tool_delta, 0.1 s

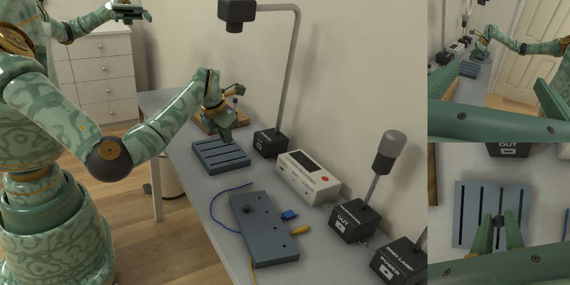R 54 469 737, 31 91 27, 65 1 -76, 17. L -284 229 1144, 44 7 -90, -89 -7 -44, 110. Base. Camera 558, 2 55 83, 100 -4 0

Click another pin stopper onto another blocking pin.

R521449504501500498483 L500500500 B500500500
